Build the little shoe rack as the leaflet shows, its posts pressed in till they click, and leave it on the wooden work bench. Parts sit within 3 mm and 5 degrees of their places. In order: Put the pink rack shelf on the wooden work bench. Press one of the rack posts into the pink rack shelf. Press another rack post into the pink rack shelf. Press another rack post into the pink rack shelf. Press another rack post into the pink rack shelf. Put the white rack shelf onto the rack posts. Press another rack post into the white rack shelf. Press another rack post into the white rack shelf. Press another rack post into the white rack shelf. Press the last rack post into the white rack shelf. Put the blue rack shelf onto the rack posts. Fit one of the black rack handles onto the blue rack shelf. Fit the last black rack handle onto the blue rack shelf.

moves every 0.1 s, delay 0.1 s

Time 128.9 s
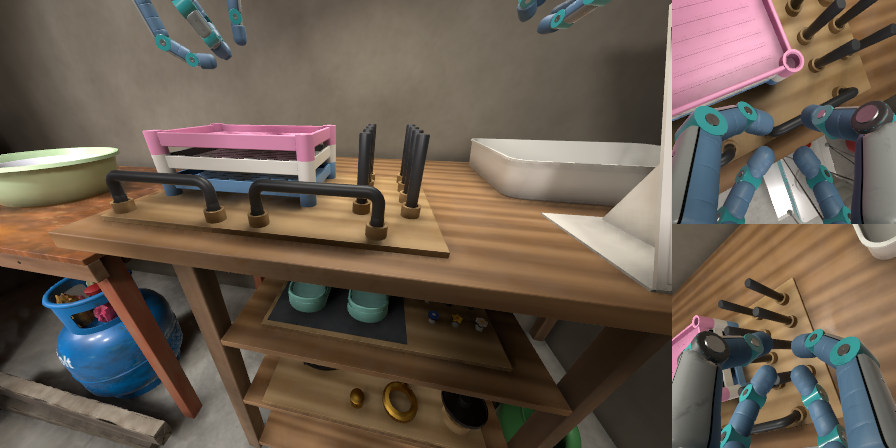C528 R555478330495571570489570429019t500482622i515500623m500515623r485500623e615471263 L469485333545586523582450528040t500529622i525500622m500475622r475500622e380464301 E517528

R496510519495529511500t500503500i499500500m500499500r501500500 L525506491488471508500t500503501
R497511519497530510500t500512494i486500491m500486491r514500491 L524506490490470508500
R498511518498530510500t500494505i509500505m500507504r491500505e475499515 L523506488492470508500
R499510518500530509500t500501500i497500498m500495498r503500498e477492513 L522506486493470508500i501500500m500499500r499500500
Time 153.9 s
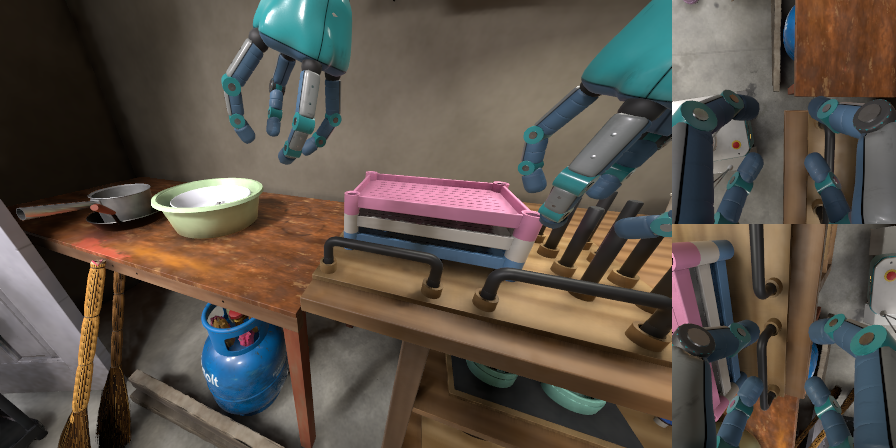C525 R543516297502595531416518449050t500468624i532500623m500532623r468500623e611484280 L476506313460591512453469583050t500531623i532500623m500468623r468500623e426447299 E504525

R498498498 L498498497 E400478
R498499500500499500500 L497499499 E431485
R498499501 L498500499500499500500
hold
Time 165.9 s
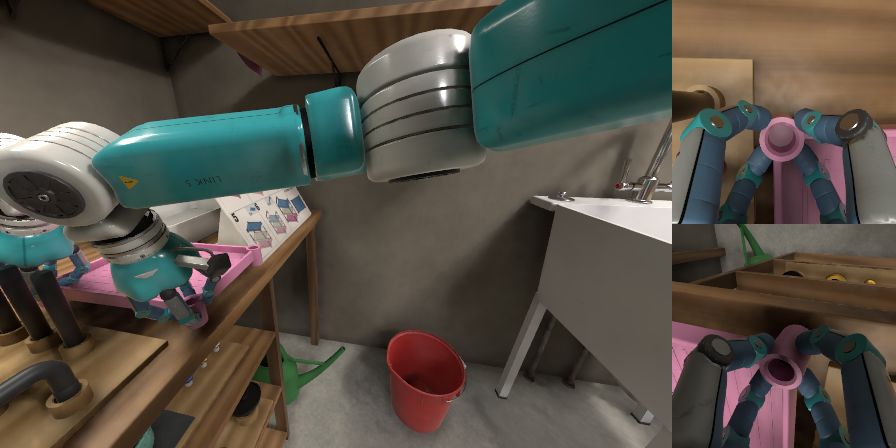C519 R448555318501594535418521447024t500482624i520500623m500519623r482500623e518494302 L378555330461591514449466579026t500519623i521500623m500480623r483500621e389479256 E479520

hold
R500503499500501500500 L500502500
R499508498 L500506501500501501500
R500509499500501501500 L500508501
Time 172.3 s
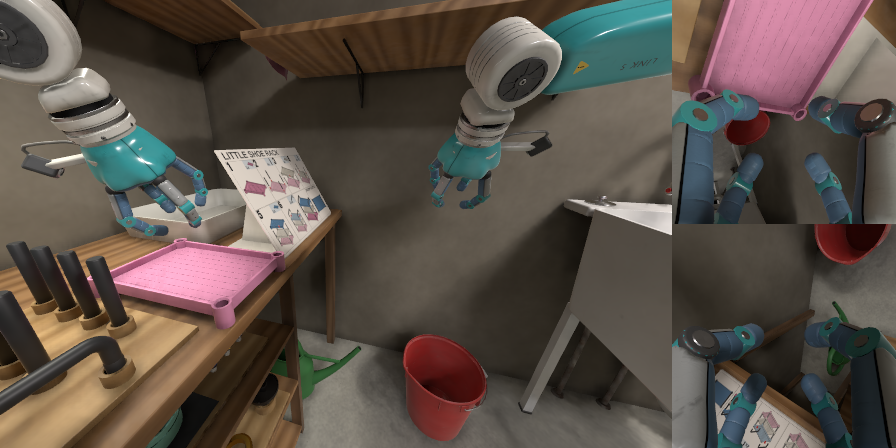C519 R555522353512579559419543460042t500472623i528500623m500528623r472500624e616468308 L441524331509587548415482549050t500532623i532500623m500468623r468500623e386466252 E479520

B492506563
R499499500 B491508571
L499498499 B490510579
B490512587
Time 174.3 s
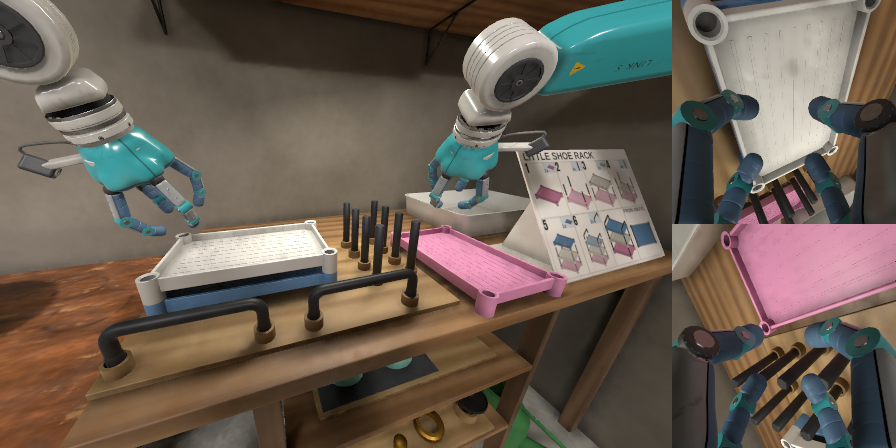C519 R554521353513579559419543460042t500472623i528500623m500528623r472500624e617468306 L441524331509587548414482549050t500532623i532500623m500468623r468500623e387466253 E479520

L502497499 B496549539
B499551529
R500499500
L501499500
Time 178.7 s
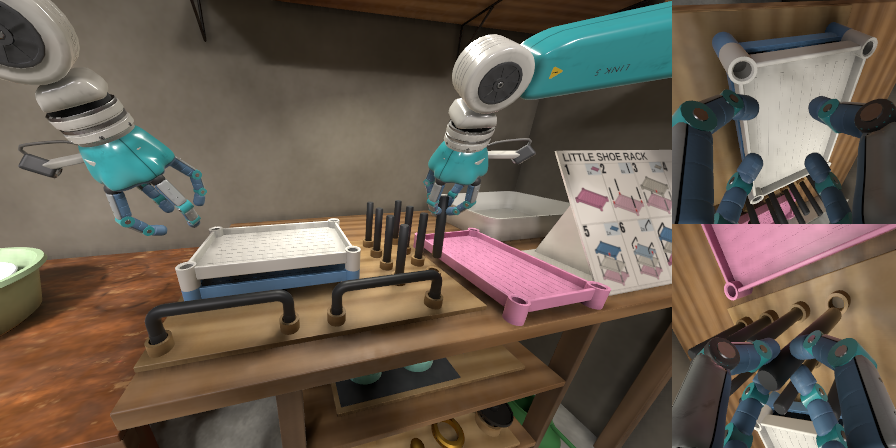C519 R552526353508589546419533451015t500486623i515500623m500515623r486500623e615469308 L441524331509587548414482549050t500532623i532500623m500468623r468500623e386466254 E479520

hold
R508498496500504500500t500511494i483500491m501483491r515500492
R519499494500509500500t500514492i479500488m501479488r519500489
R531499491500514500500m501479488 L501498499
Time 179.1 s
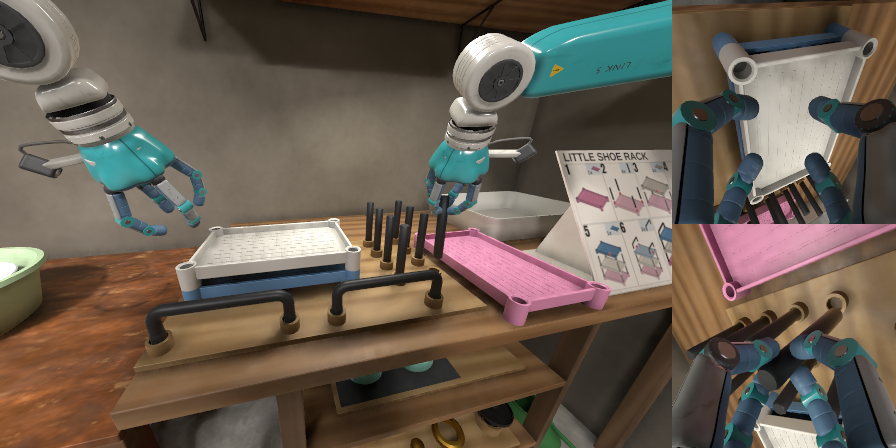C519 R554526352510589545417533454015t500487623i515500623m500515623r486500623e617468306 L441524331509587548414482549050t500532623i532500623m500468623r468500623e386466253 E479520

R540500488500518500500i479500487
R545500487501521500500m501479488
R547500486501522500500
R548499486500522500500
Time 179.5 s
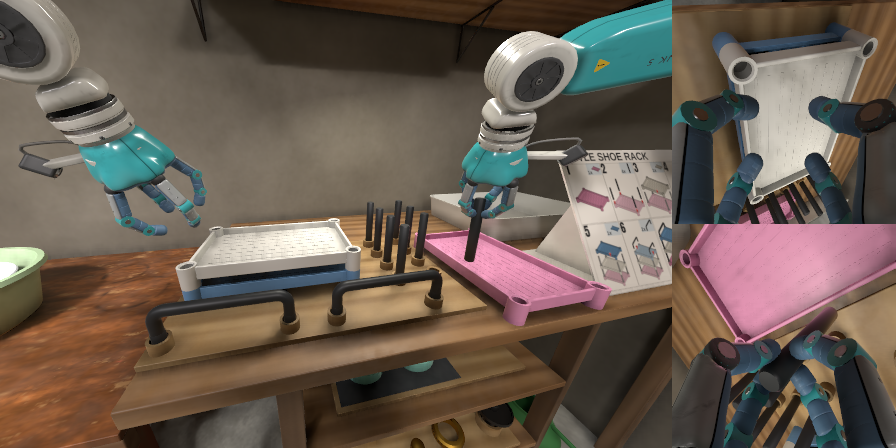C519 R571527347522588541408533479014t500487622i515500623m500515623r487500622e626465297 L441524331509587548414482549050t500532623i532500623m500468623r468500623e386466254 E479520

R549499486500522500500
R549500486500522500500
R547500486500522500500
R547500487501522500500
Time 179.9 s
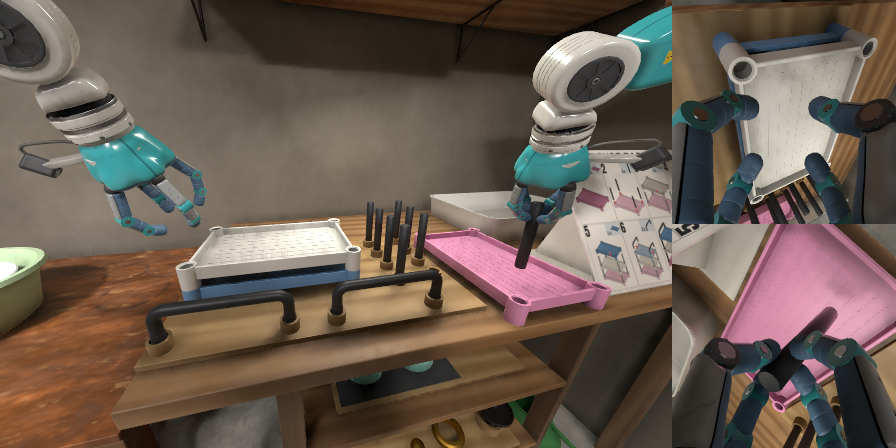C519 R592527341534588532406533510014t500487622i515500623m500515623r487500622e633459286 L441524331509587548414482549050t500532623i532500623m500468623r468500623e386466254 E479520

R546500488501520500500i479501487m501479487r518501490
R541500488500513500500i479501487m501479487r518501490
R536500489i479501487m501479487r518501490
R527499492500501500500i479501487m501479487r518501490
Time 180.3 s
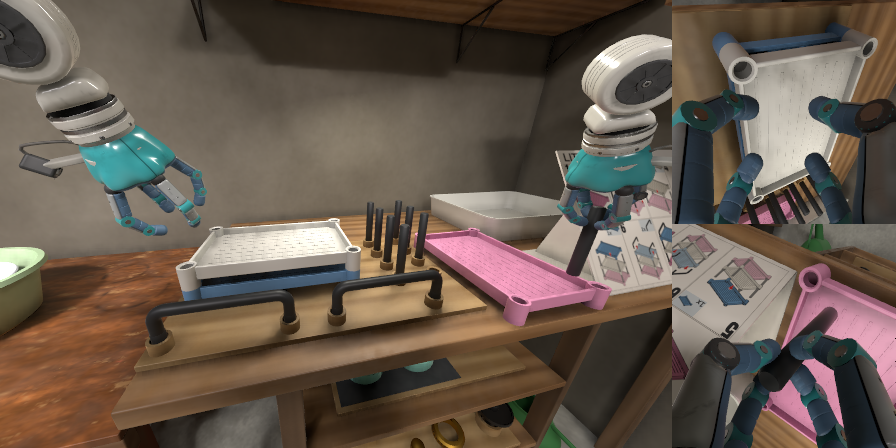C519 R611528336541588523411533532014t500487622i515500623m500515623r487500622e637452276 L441524331509587548414482549050t500532623i532500623m500468623r468500623e386466254 E479520

R518499495i479501487m501479487r518501490
R509499497i479501487m502479487r518501490 L500499500
Ri479501487m502479487r518501490
Ri479501487m502479487r518501490
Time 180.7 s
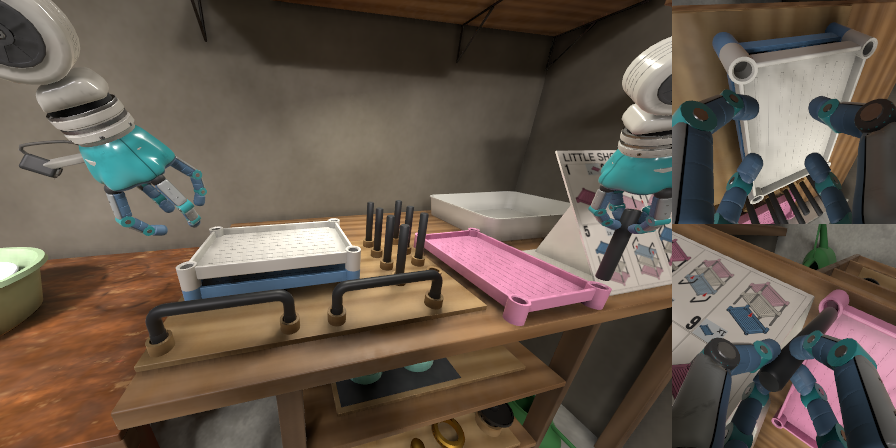C519 R618528334541588523411533532014t500487622i515500623m500515623r487500622e637450272 L441524331509587548414482549050t500532623i532500623m500468623r468500623e386466254 E479520

Ri478501487m502479487r518501490
Ri478501487m502479487r518501490
R499503500501500498500i478501487m502479487r517501490
R499508500502500497500i478501487m502479487r517501490
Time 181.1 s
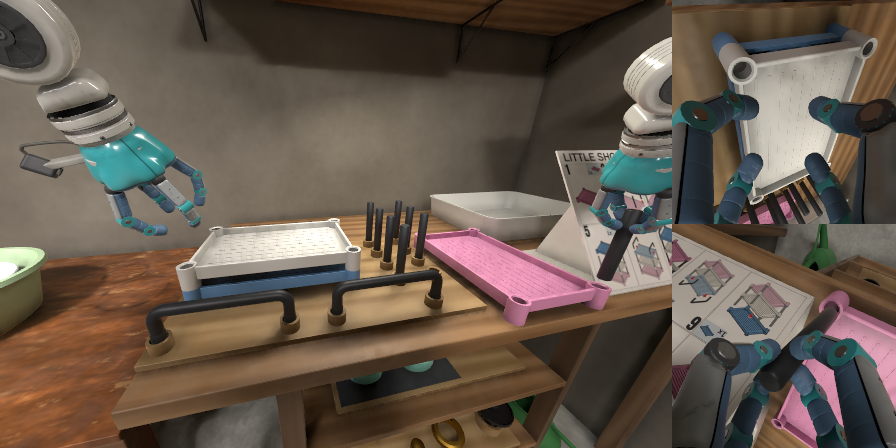C519 R618528334541588524411533532014t500487622i515500623m500515623r487500622e637450273 L441524331509587548414482549050t500532623i532500623m500468623r468500623e386466254 E479520

R500510499501500498500i478501487m502479487r517501490
R500508499i478501487m502479487r517501491
R500507499i478501487m502479487r517501491
R500507499i478501487m502479487r517501491
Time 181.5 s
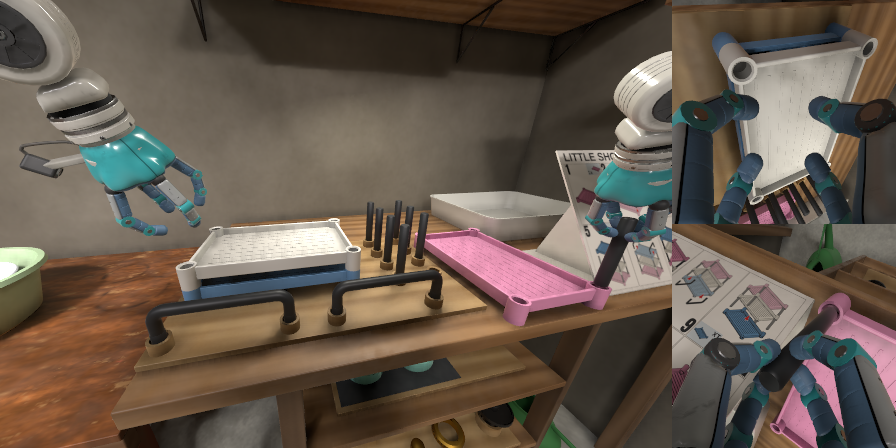C519 R617532334543587525412535533014t500487622i515500623m500515623r487500622e637452275 L441524331509587548414482549050t500532623i532500623m500468623r468500623e386466254 E479520

Ri478501487m502479487r517501491
R501500500i478501487m502479487r517501491
Ri478501487m502478487r517501491
Ri478501487m502478487r517501491
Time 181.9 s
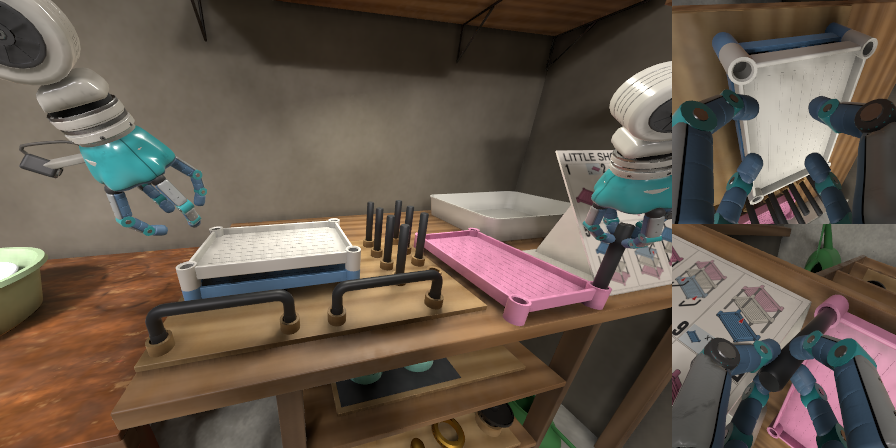C519 R617534334543587525412535533014t500487622i515500623m500515623r487500622e637453275 L441524331509587548414482549050t500532623i532500623m500468623r468500623e387466254 E479520

R500499499i478501487m502478487r517502491
R500503499i478502486m503478487r517502491
R500508499i478502486m503478487r517502491
R500510499i478502486m503478487r517502491
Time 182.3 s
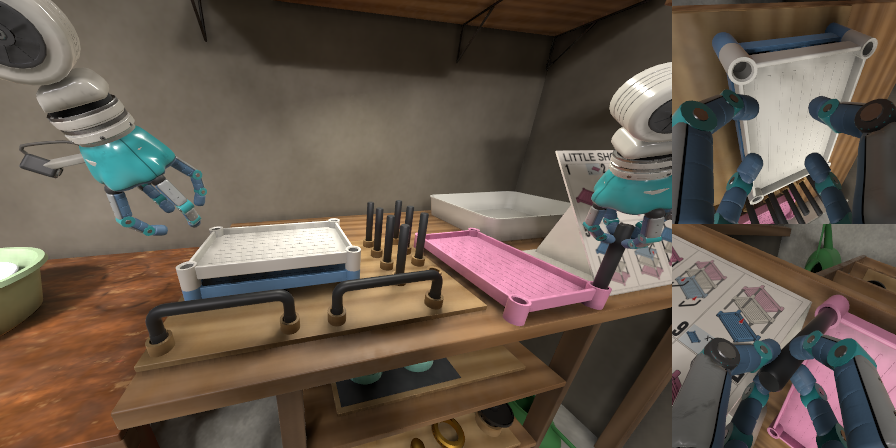C519 R617535334543587525412535533014t500487622i515500623m500515623r487500622e637454276 L441524331509587548414482549050t500532623i532500623m500468623r468500623e387466254 E479520

R500509500t501512493i478502486m503478487r517502491
R500511499t501514492i476502485m503476485r520502489
R501513499t501516491i474502483m503474483r523502486
R502512499499500500500t500519488i473500482m500473482r528500481
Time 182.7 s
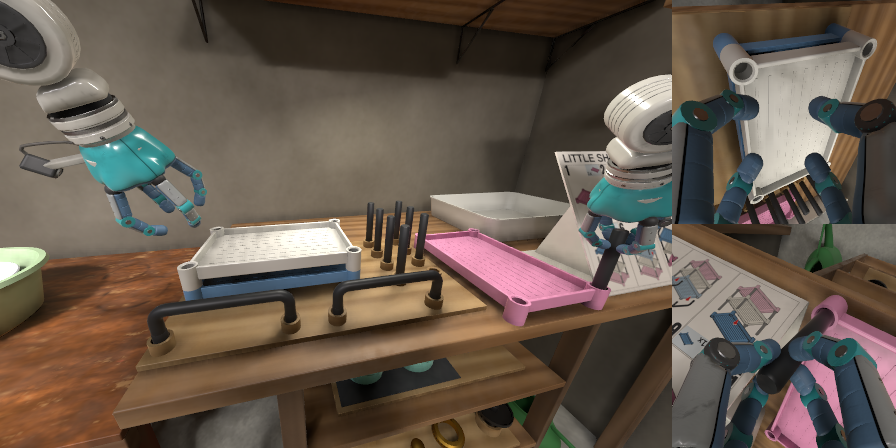C519 R617537335544586525412535533014t500487622i514500622m500514622r486500623e637455277 L441524331509587549414482549050t500532623i532500623m500468623r468500623e387466254 E479520

hold
hold
R501507499
R501503499
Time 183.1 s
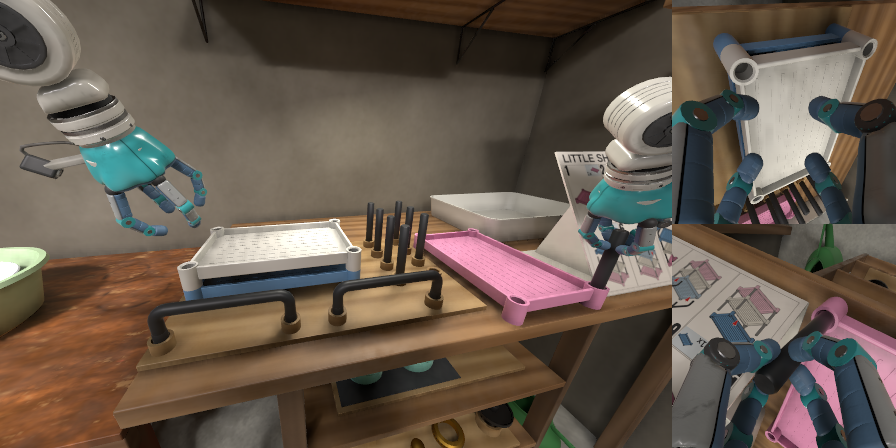C519 R617537335544586525412535533014t500487622i514500622m500514622r486500623e637455277 L441524331509587549414482549050t500532623i532500623m500468623r468500623e387467254 E479520

R501499499
R501496499
R499493498
R496490498
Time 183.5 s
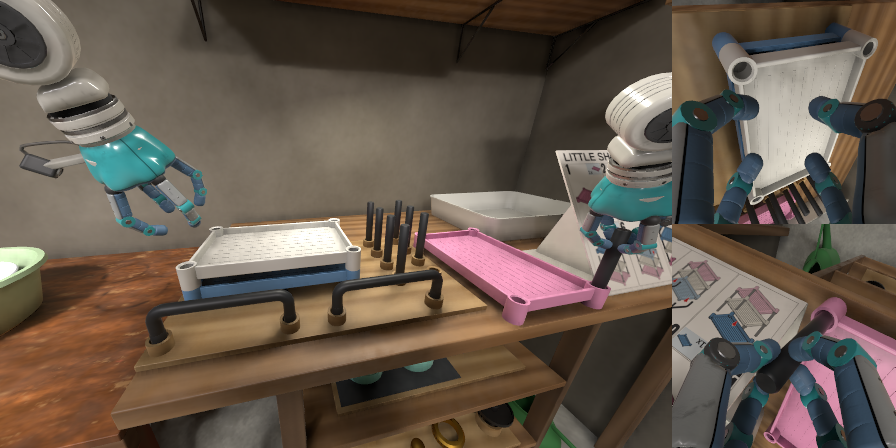C519 R617536334543587524412535533014t500487622i514500622m500514622r487500623e637454276 L441524331509587548414482549050t500532623i532500623m500468623r468500623e386466254 E479520

hold
hold
hold
R502501500t500510495i485500492m500485492r514500492
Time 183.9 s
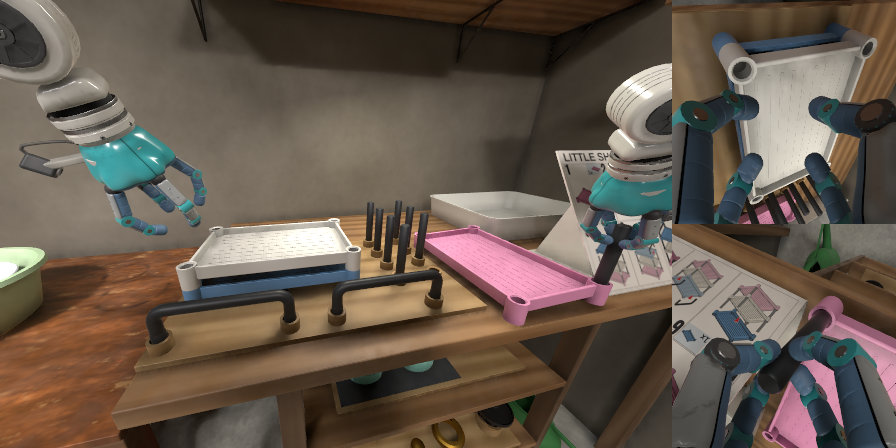C519 R616535334543587524412535532013t500487622i514500622m500514622r487500623e637454276 L441524331509587548414482549050t500532623i532500623m500468623r468500623e386466254 E479520

R504504500t500501500i499500500m500499500r501500500
R504505500t500499500i501500500m500501500r499500500
Rt500497500i503500500m500503500r498500500
R500500500t500497499i503500499m500503499r497500499
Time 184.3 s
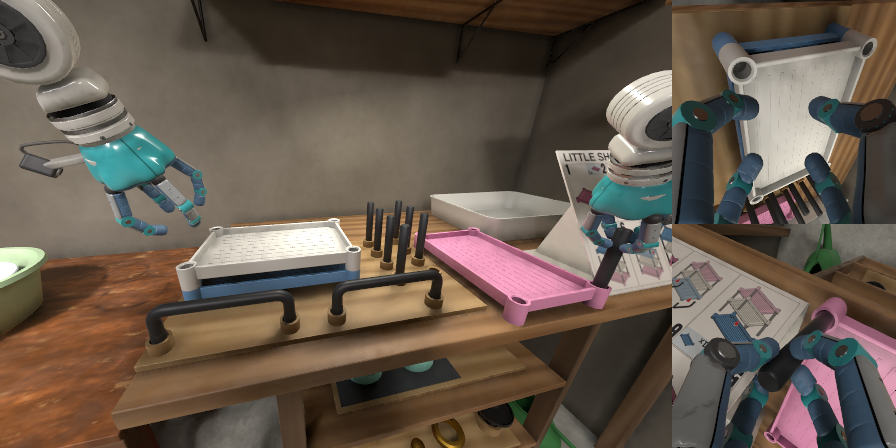C519 R617536334544587524412535533017t500485623i516500623m500516623r485500623e637454276 L441524331509587548414482549050t500532623i532500623m500468623r468500623e386466254 E479520

R500498500t500492500i508500500m500508500r491500500
R499491499t500489500i512500500m500511500r488500500
R496482499i509500500
R488478501t500494500i506500500
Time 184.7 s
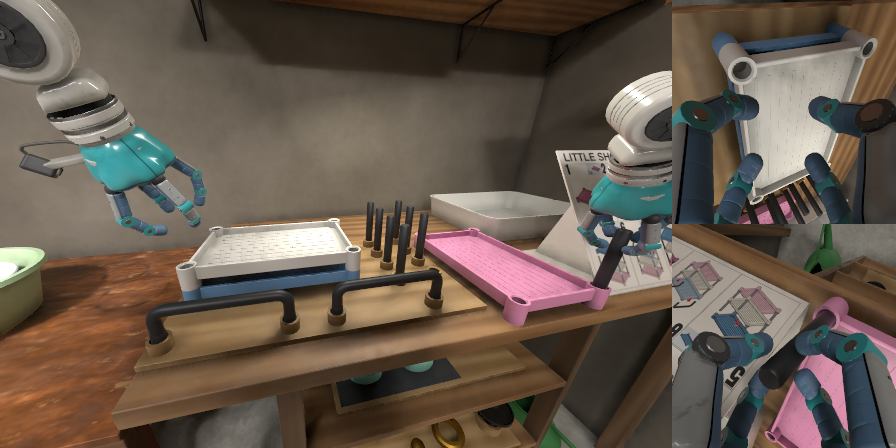C519 R617534334544587525412535533034t500476623i524500623m500524623r477500623e637453275 L441524331509587548414482549050t500532623i532500623m500468623r468500623e386466254 E479520

R480479503
R476485504500497500500
R473491504501493500500
R468495504501487499500
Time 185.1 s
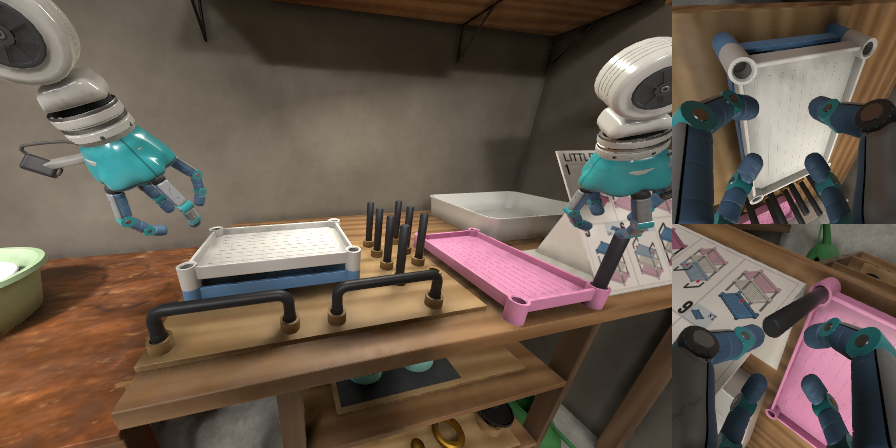C519 R608527336543586526411535530042t500472623i528500623m500528623r472500623e636455279 L441524331509587548414482549050t500532623i532500623m500468623r468500623e387466254 E479520

R462497505502483498500e494509518
R455498506502480499500e489511523
R452499507502480499500
R451500506502479498500
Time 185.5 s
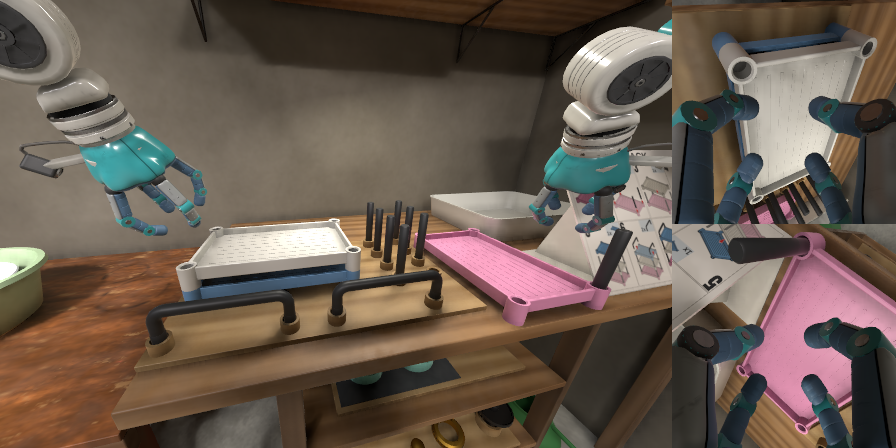C519 R591527339536585539407536507042t500472623i528500623m500528623r472500623e632460288 L441524331509587548414482549050t500532623i532500623m500468623r468500623e387466254 E479520

R450499507503479498500
R450498507503479499500
R450498507502479499500
R450499507502479499500e474512526
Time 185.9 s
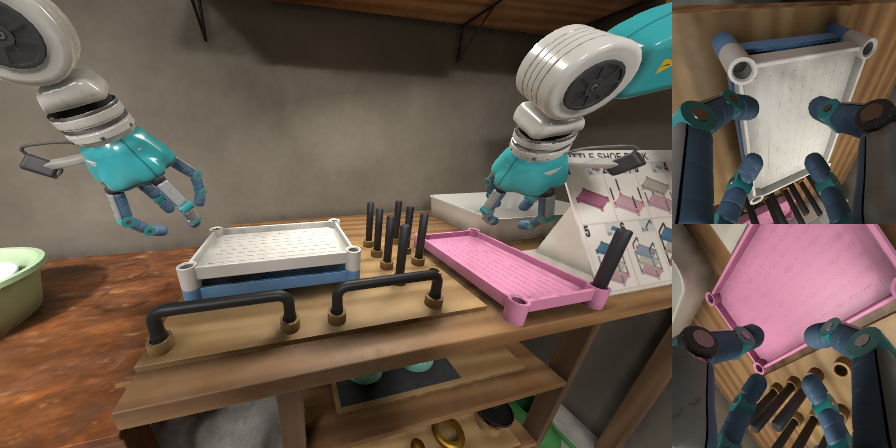C519 R569527342524583551410538480042t500472623i528500623m500528623r472500623e623468300 L441524331509587548414482549050t500532623i532500623m500468623r468500623e387466254 E479520

R451499507502480499500
R451498507503480499500
R453499506502481498500
R459499505502483498500
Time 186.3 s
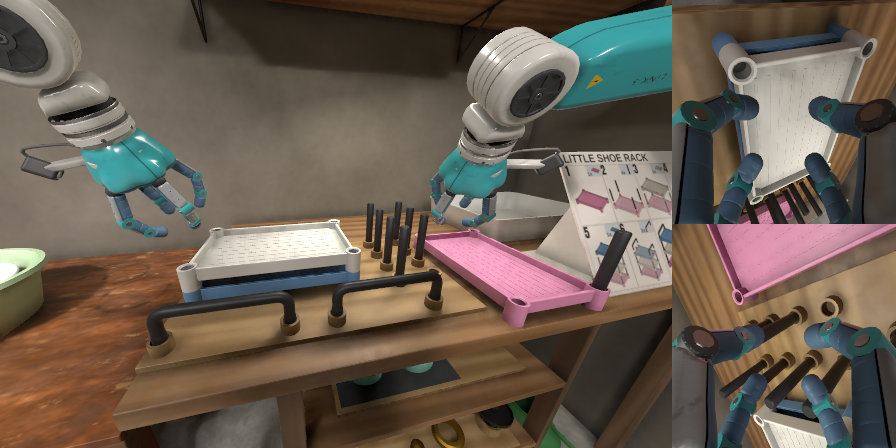C519 R548527346509580559421541455042t500472623i528500623m500528623r472500623e612473310 L441525331509587548414482549050t500532623i532500623m500468623r468500623e387467254 E479520

R465498505502487499500
R475498503501493500500
R482499502
R491499501
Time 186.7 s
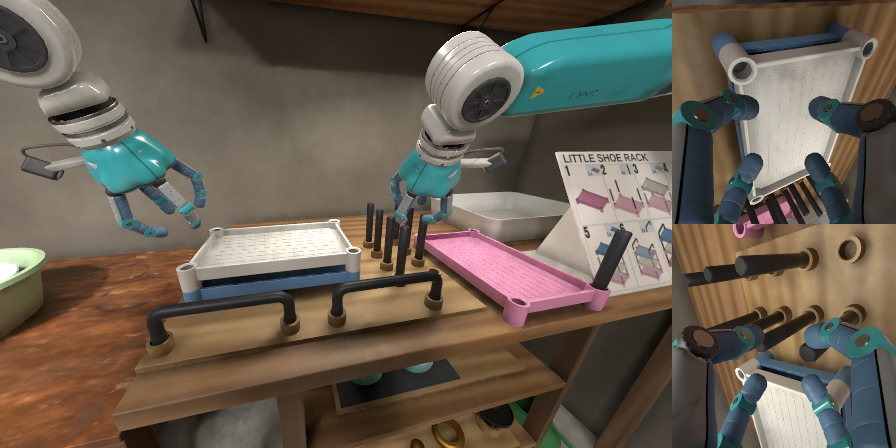C519 R534527348501579561429543444042t500472623i528500623m500528623r472500623e604476315 L441525331509587548414482549050t500532623i532500623m500468623r468500623e387467254 E479520

hold
R501498499
hold
hold
hold
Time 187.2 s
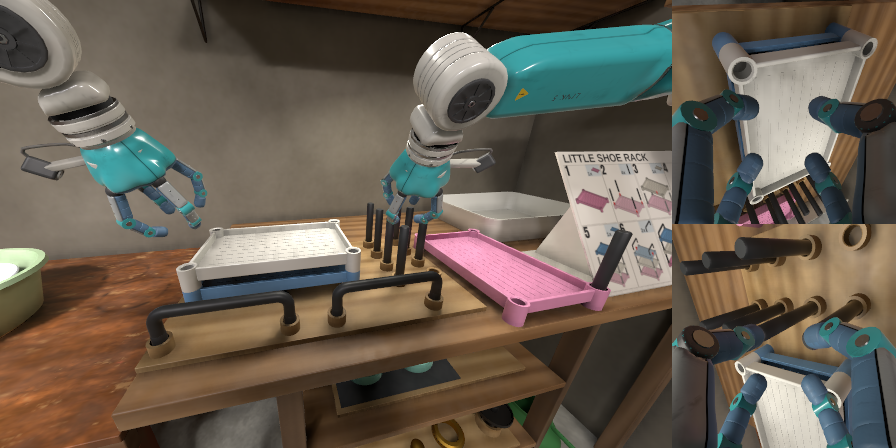C519 R532527348501579561429543444042t500472623i528500623m500528623r472500623e603476315 L441525331509587548414482549050t500532623i532500623m500468623r468500623e387467254 E479520

R501508499t500505500i496500500m500496500r505500500e501502500
R501517499e500508500
R500523499t500505500r505500500e497511501
R500524500t500505500i496500500m500496500r505500500e497512501
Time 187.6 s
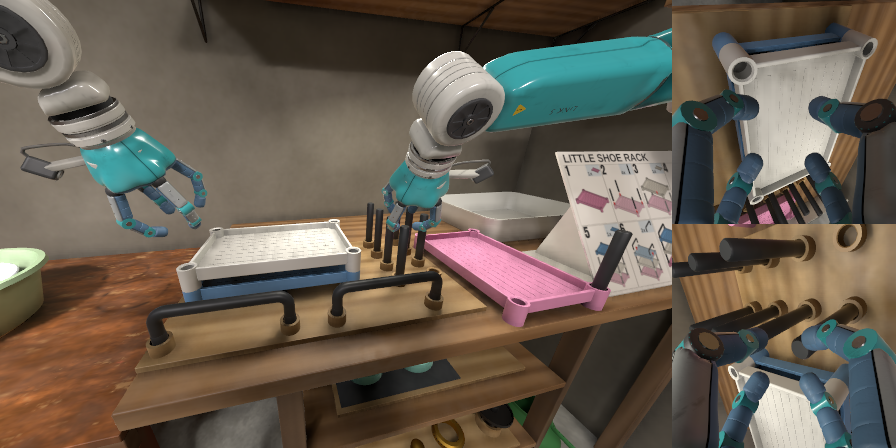C519 R532533348500579561429543444034t500477623i525500623m500525623r476500623e603479315 L441525331509587548414482549050t500532623i532500623m500468623r468500623e387467254 E479520

R500520500t500505500i496500500m500496500r505500500e499513500
R501514499t500505500i496500500r505500500e500511499
R500506499t500505500i496500500m500496500r505500500e499504500
Rt500505500i496500500m500496500r505500500e500502500
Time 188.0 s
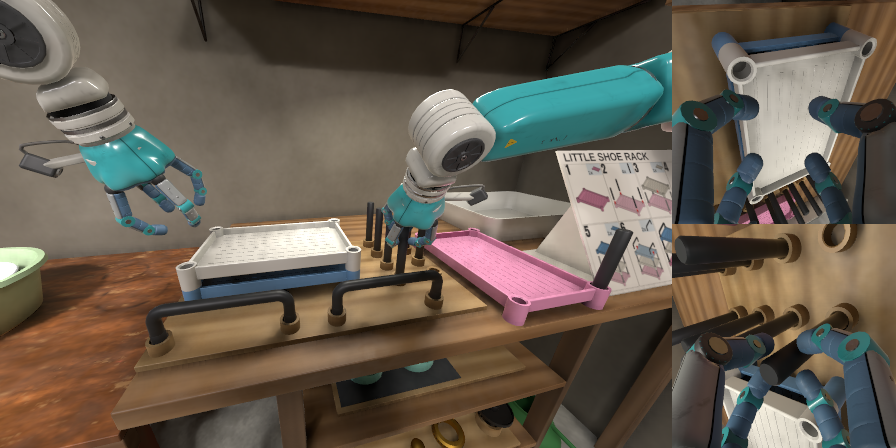C519 R533540348501580561429543444025t500483623i521500623m500521623r482500623e602482315 L441524331509587548414482549050t500532623i532500623m500468623r468500623e386466254 E479520

R500498499t500505500i496500500m500496500r505500500
Rt500505500i496500500m500496500r505500500
Rt500505500i496500500m500496500r505500500
R500498499t500500499i500500501m500501500
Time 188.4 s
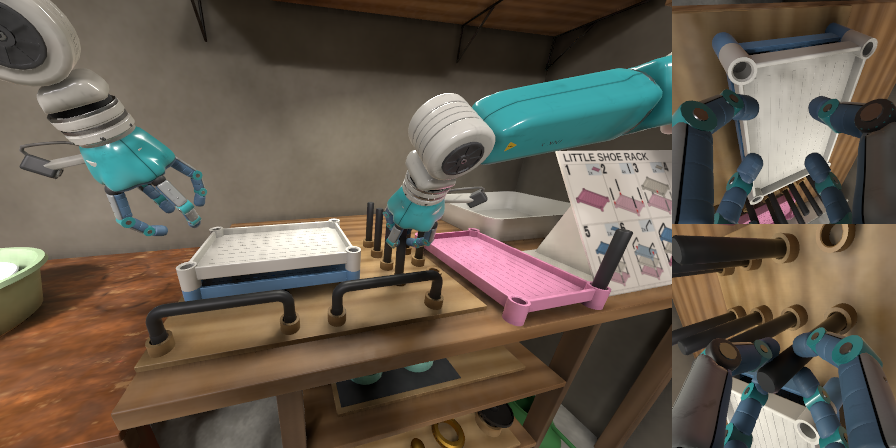C519 R532540348500579561429543444018t500487624i517500623m500518623r486500624e602483315 L441524331509587548414482549050t500532623i532500623m500468623r468500623e387466254 E479520

R500494500t500504497i494500497m500494497r506500496
R500489500t500508495i489500494m500489494r512500493
R500481500498500500500t500511494i484500491m500484492r515500491
R500476499494500500500t500510495i485500492m500486493r514500492
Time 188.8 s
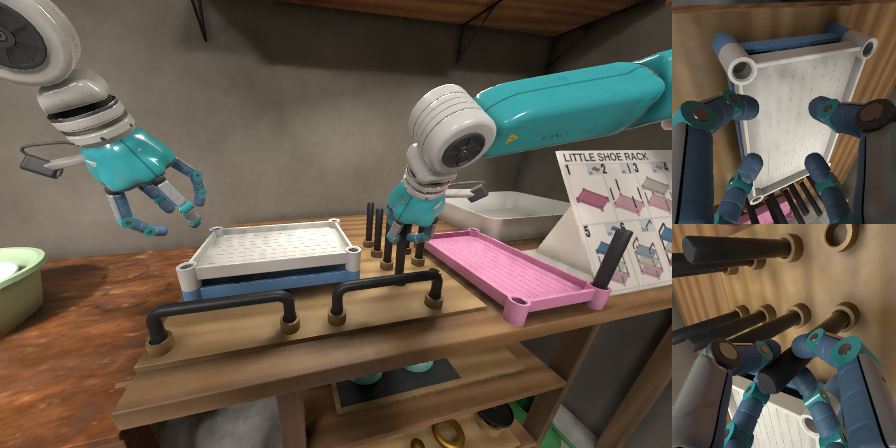C519 R532536348501580560429542444015t500489622i517500623m500517622r488500622e602480315 L441524331509587548414482549050t500532623i532500623m500468623r468500623e387466254 E479520

R501474500489500500500r513500493
R501475501487500500500t500508496r511500494e501479500
R500483500491500501500t500505498i489500495m500490496r507500497
R500492499
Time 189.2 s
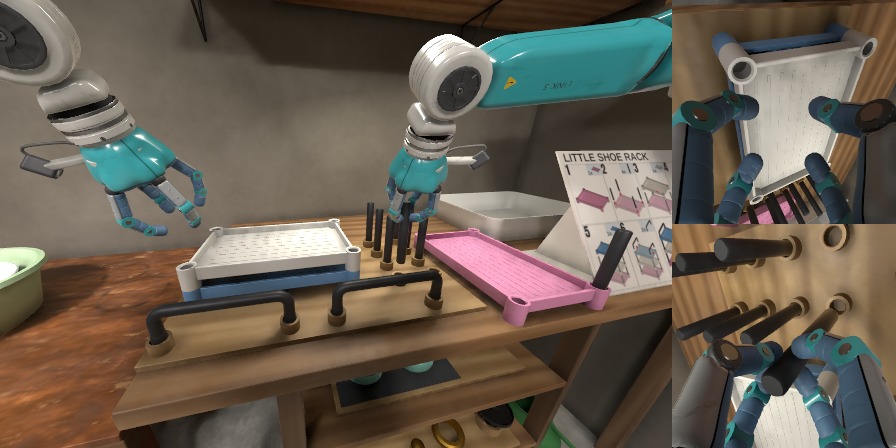C519 R532527348500588547429533438014t500489622i516500623m500517622r489500622e603473315 L441524331509587548414482549050t500532623i532500623m500468623r468500623e387466254 E479520

R500498499499500500500m501490496
Rm501490496
R500499499
R501499499500499500500t500507496i487500494m501488494r510500495
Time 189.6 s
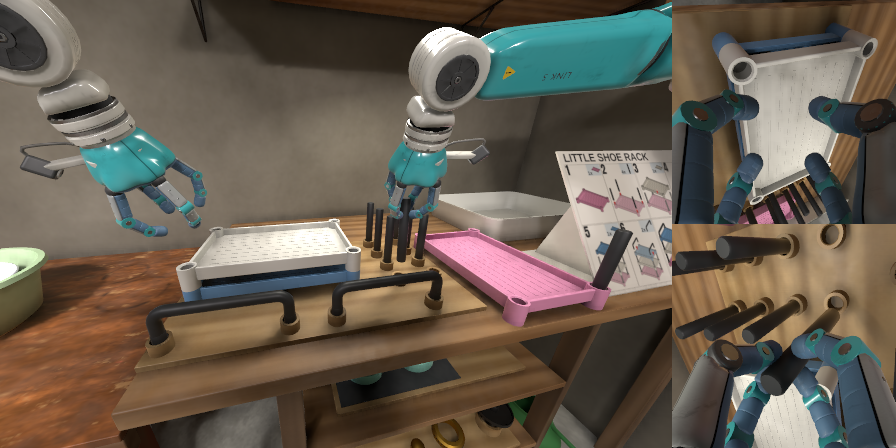C519 R532527348500589546429533438015t500489623i516500623m500517623r488500622e603473315 L441525331509587548414482549050t500532623i532500623m500468623r468500623e387467254 E479520

R504499497500496500500t500511493i481500489m501482490r516500491
R508499495500492500500t500512493i480501488m501480489r517501490
R513499493500487500500m501480489
R517499492500483500500i479501488m501480489r516501491
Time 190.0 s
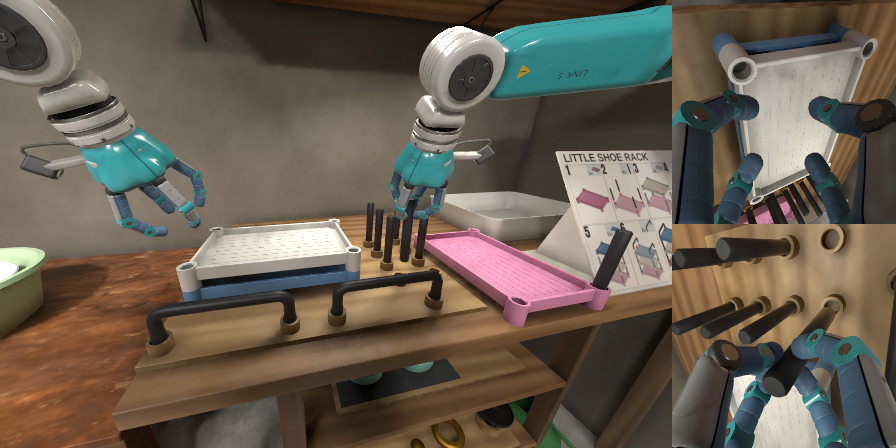C519 R535527347495589546437533430013t500490622i516500622m500517622r489500622e608472312 L441525331509587548414482549050t500532623i532500623m500468623r468500623e387466254 E479520

R520499491499480500500i479501488m501480489r515501491
R521499490499479500500i479501488m502480489r515501491
R521499490499478500500i479501488m502480489r515501491
R521499490500478499500i479501488m502480489r515501491
